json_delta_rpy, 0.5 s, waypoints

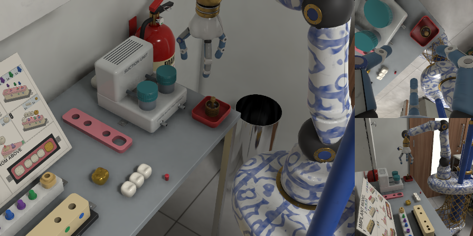R 444 2 220, 0 1 -100, -92 -38 0, 90, tips 0 -53 146, 46 26 147, -45 26 147. Base. Camera -257 815 1024, 50 -52 -69, -70 -72 3

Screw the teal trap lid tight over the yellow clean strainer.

{"done": true}
